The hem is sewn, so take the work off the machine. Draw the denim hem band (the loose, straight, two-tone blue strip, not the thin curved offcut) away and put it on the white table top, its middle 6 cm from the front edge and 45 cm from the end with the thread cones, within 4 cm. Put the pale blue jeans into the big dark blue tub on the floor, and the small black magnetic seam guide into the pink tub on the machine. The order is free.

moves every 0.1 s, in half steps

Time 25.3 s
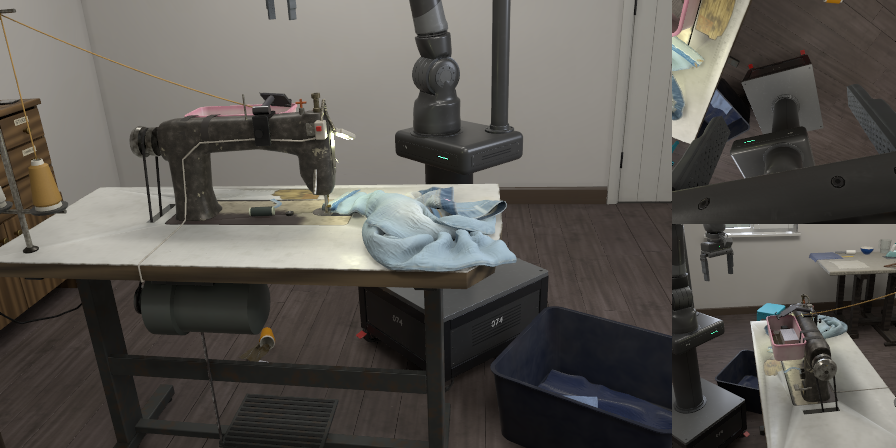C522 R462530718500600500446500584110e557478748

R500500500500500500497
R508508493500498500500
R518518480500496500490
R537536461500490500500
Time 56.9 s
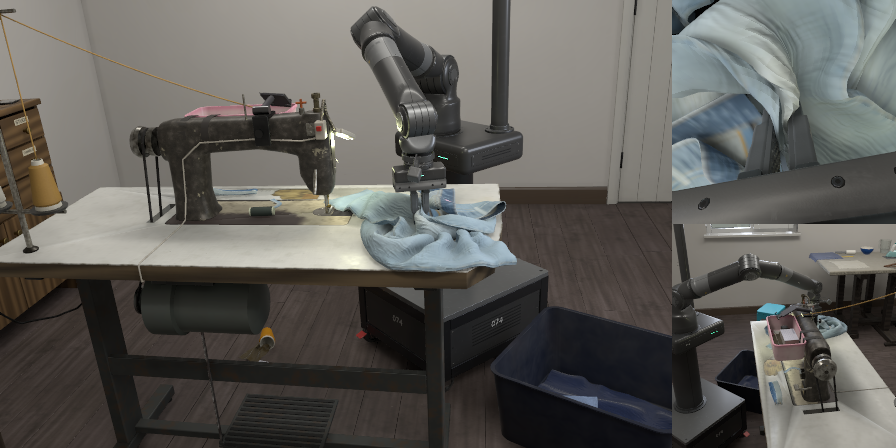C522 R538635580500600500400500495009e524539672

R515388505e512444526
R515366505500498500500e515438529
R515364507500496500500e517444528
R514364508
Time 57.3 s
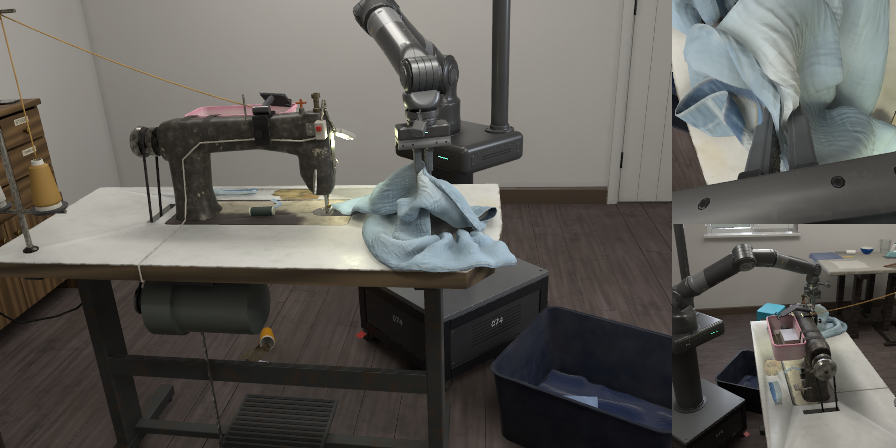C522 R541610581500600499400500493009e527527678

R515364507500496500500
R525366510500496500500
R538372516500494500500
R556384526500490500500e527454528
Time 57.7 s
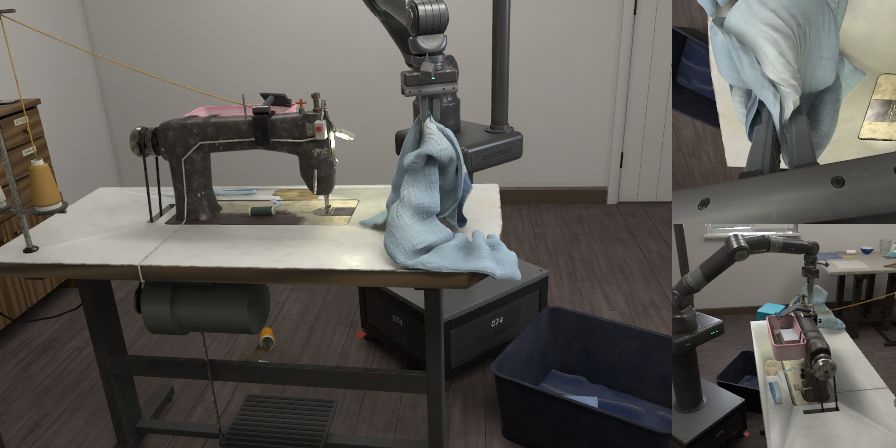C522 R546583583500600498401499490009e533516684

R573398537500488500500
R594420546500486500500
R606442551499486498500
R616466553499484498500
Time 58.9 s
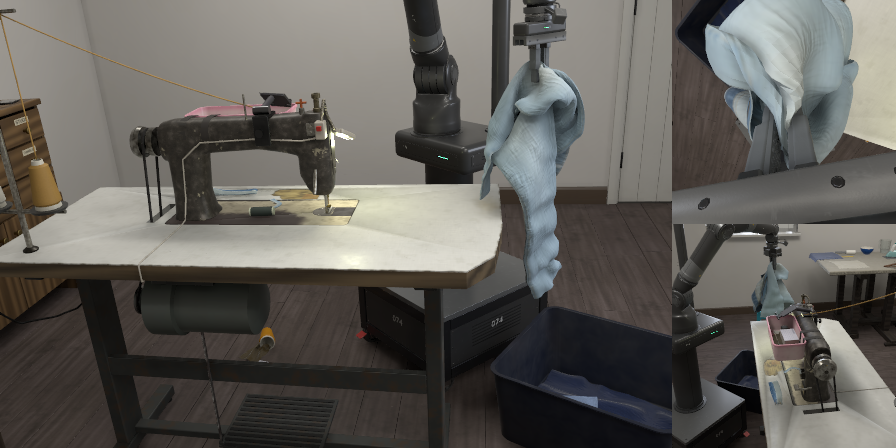C522 R614570614501600496409500459009e554497696

R604556551499484498500e535506481
R599566549499486498500e535512474
R594576546499488498500e537518467
R586586543499488498500e539524462
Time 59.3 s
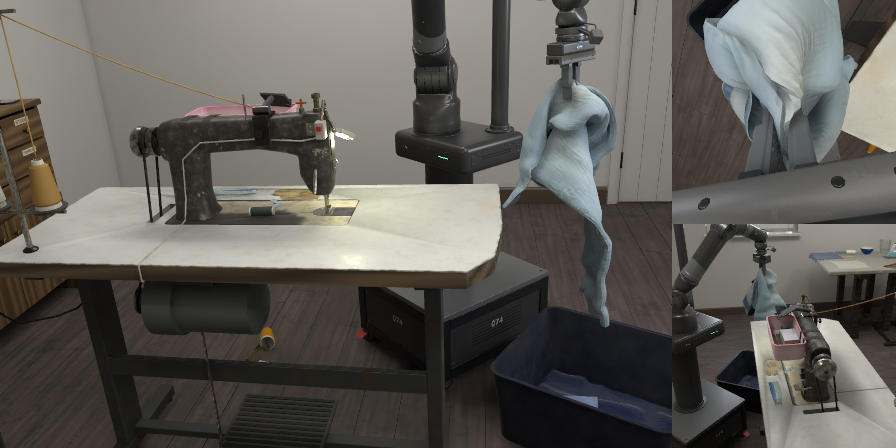C522 R635584624502600495413500450009e562499691

R580592539499488498500e542528459
R575596536497490499500e546532457
R573600535497490499500
R567604533499490498500
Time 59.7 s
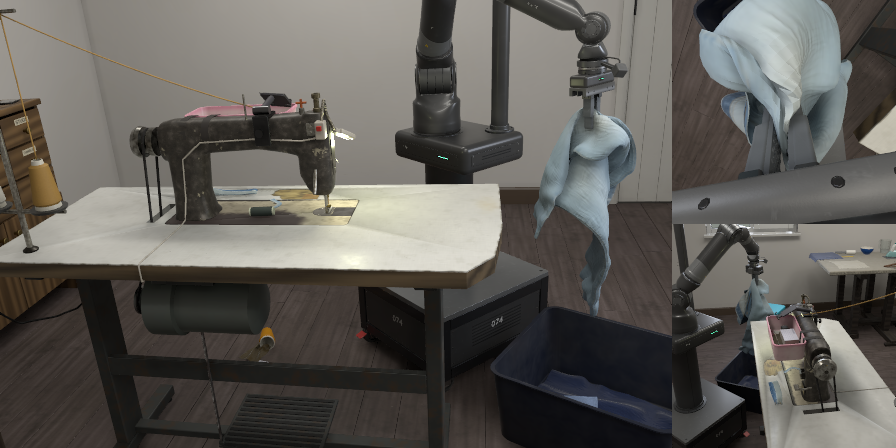C522 R652606631503600494417499444009e571506682

R560608529499492498500
R549614524499494496500
R540618522497494497500e548556457
R526622514
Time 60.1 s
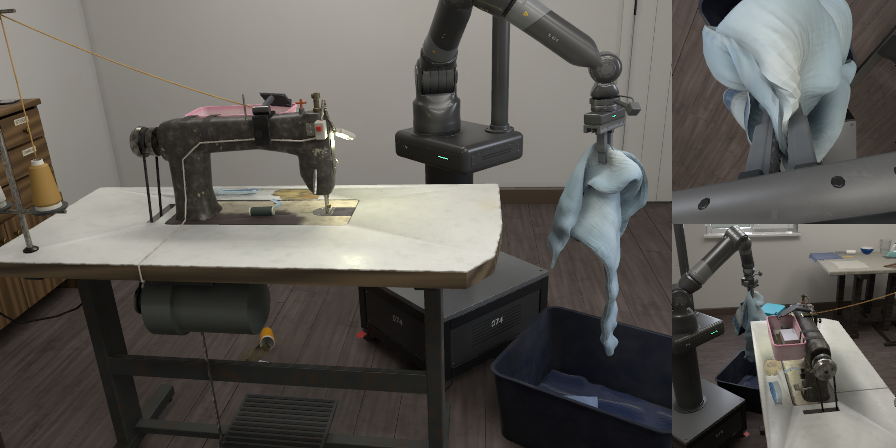C522 R663630636505600494420500440009e582517672

R518624508499498498500
R510624503499498496500
R503626501497498497500
R501626502e542572470
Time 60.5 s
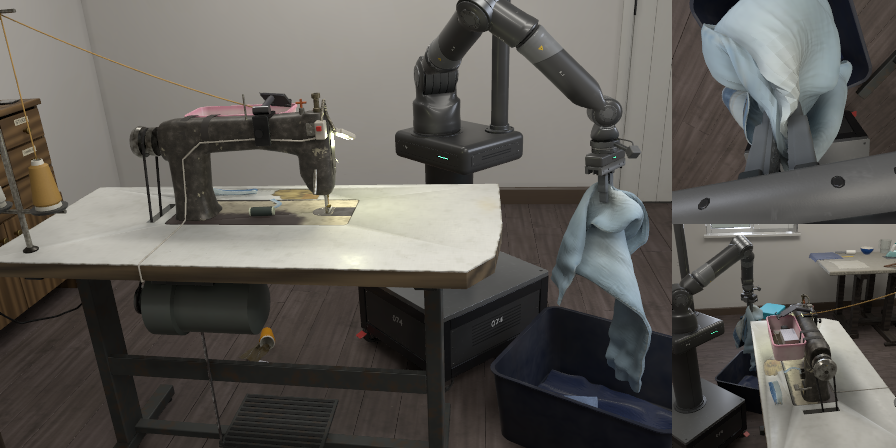C522 R665658637506600492421500439009e592530664

R501626502497500499500e542578470
R500626500
R500626500497500497500
R500626500
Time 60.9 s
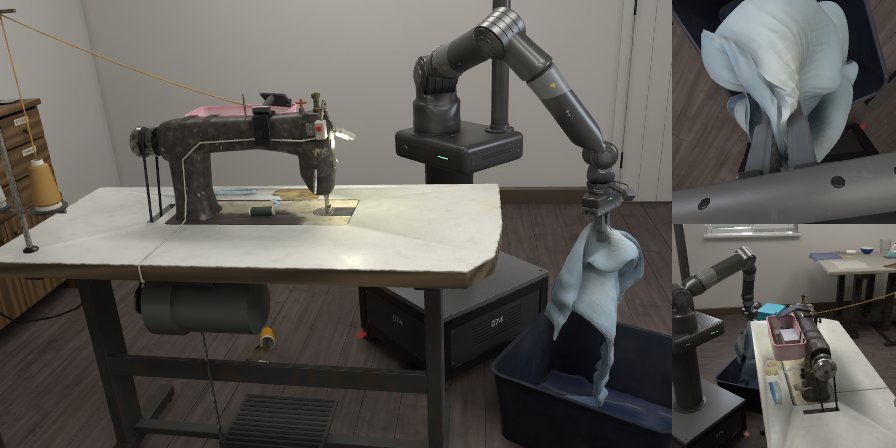C522 R665685637507599491421500439009e602547659

R500626500
R500628500497500499500e544598492
R500628500497500497500e541602496
R500626500497498497500e539604503
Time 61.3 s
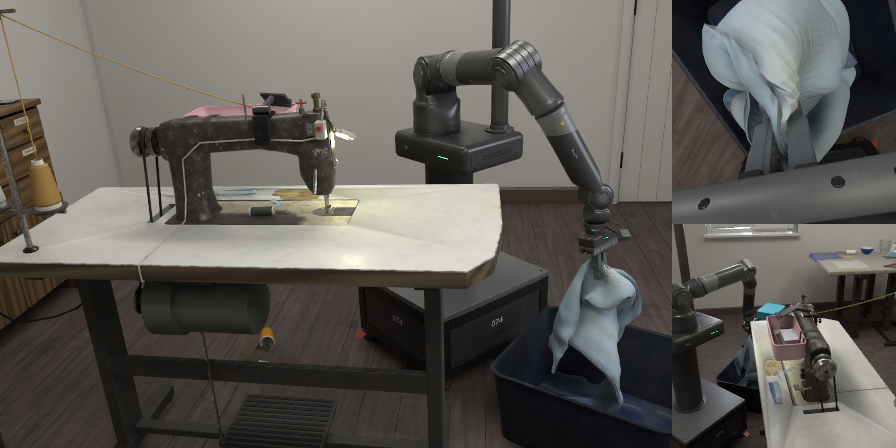C522 R666713637508599490421500439009e611568656

R500626500497498497500e537608508
R500626500
R500626500497500499500
R499626498497500497500
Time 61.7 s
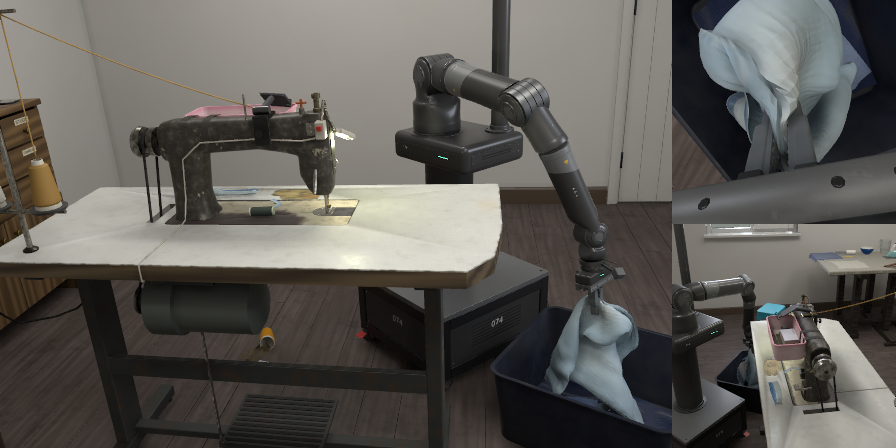C522 R665740637509599488421500439009e617592658

R500620500497500497500
R499592498
R501560497
R501526497
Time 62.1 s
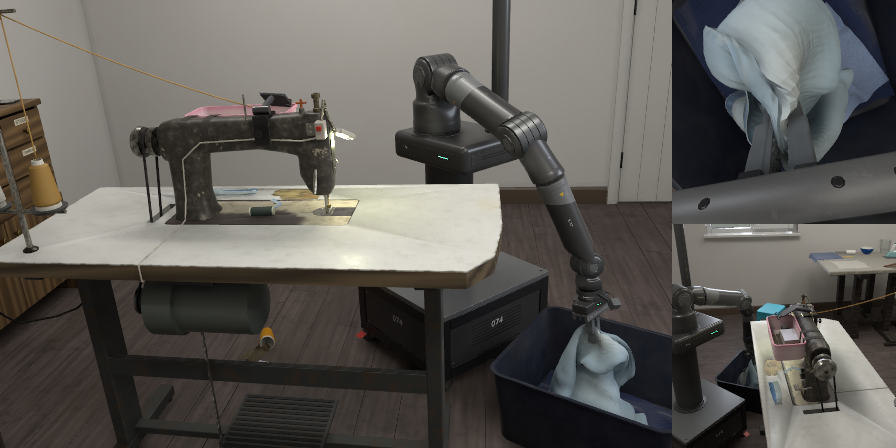C522 R665761638510599487421500439009e618613663

hold
R501494497
hold
hold
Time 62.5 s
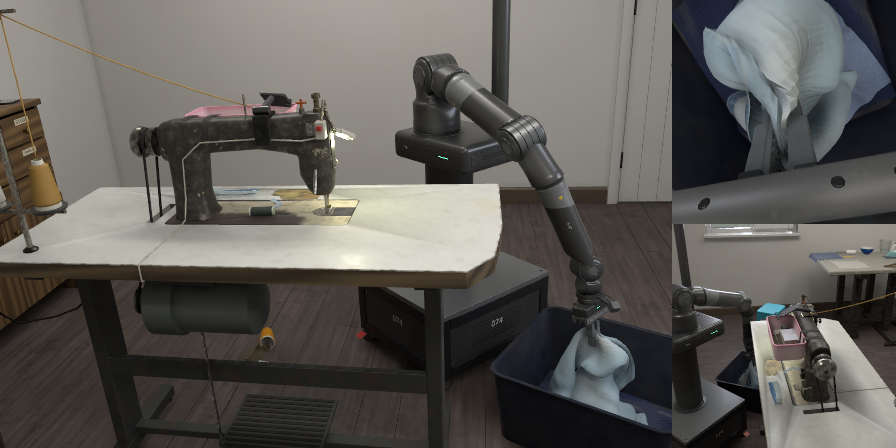C522 R665762637510599487421500439009e618615664

hold
hold
hold
hold
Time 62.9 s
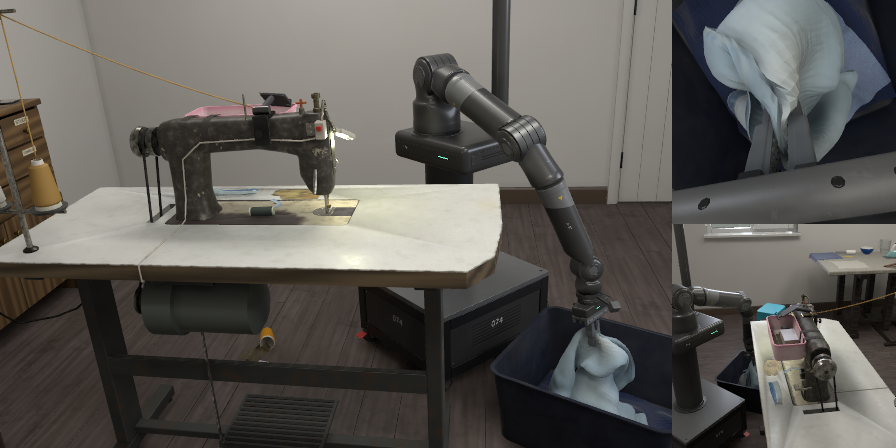C522 R665762637510599487421500439009e618615664

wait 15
R500496500500500500540
R500500500500500500540
R500500500500500500540
R500498500500500500540
